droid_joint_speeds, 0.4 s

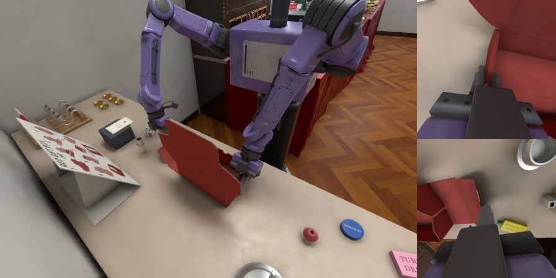R joints 133 32 14 105 -30 -44 35, 485 -266 837, 1 15 -99, -5 -99 -15, 0. L joints 129 -3 20 117 36 32 -45, 506 118 808, 55 -1 -84, -2 -100 -1, 14. Torso joints 716. Base. Camera 835 313 1393, -55 -51 -67, -62 78 -9

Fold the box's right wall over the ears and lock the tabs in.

[0.00, -0.01, 0.11, 0.03, 0.06, 0.00, 0.04, 1.00, 0.00, 0.00, 0.00, 0.00, 0.00, 0.00, 0.00, 0.86, 0.000, 0.000, 0.000, 0.000]
